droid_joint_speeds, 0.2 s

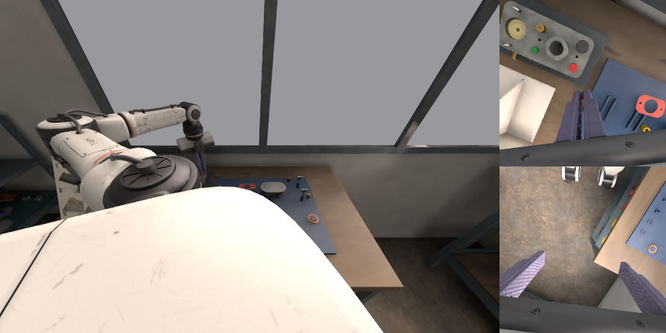R joints 132 5 -104 69 132 -97 61, 441 5 423, 0 0 -100, 0 100 0, 128. L joints 92 129 -99 94 89 -83 -113, 101 680 123, 0 -1 -100, 98 21 0, 5. Torso joints 385. Base. Head 70 38. Camera 100 81 587, 27 74 -61, 94 -34 0

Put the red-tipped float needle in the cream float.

[0.00, 0.00, 0.00, -0.01, 0.00, 0.00, 0.00, 0.00, -0.05, -0.05, 0.05, -0.84, 0.13, -0.05, -0.77, 0.95, 0.000, 0.000, 0.000, 0.00, 0.00, 0.00]
